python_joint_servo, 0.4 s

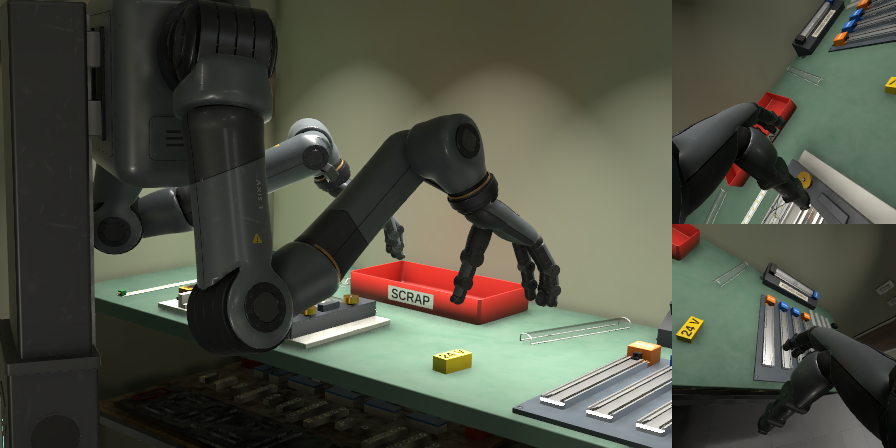R joints -7 20 -20 136 3 -91 26, 446 -201 1030, -5 -1 -100, 100 1 -5, 96, tips 17 -13 122, 29 106 123, 6 107 125, -18 107 121. L joints -14 18 -11 132 6 -79 17, 452 256 997, 0 0 -100, -100 0 0, 96, tips 17 13 122, 29 -106 123, 6 -107 125, -18 -107 121. Torso joints 796. Base. Camera -223 -1312 1331, 36 92 -16, 93 -36 2
right.servo_j([-0.117, 0.351, -0.348, 2.369, 0.044, -1.583, 0.448])
right.gripper.move(0.096)
right.move_thumb(0.017, -0.013, 0.122)
right.move_index(0.029, 0.106, 0.123)
right.move_middle(0.006, 0.107, 0.125)
right.move_ring(-0.018, 0.107, 0.121)
left.servo_j([-0.238, 0.314, -0.189, 2.312, 0.099, -1.385, 0.294])
left.gripper.move(0.096)
left.move_thumb(0.017, 0.013, 0.122)
left.move_index(0.029, -0.106, 0.123)
left.move_middle(0.006, -0.107, 0.125)
left.move_ring(-0.018, -0.107, 0.121)
torso.move(0.796)
base.move(0.000, 0.000, 0.000)

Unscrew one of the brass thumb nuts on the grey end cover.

right.servo_j([-0.120, 0.351, -0.348, 2.372, 0.043, -1.582, 0.448])
right.move_index(0.029, 0.106, 0.124)
left.servo_j([-0.240, 0.314, -0.190, 2.314, 0.097, -1.385, 0.294])
base.move(0.035, 0.004, 0.222)
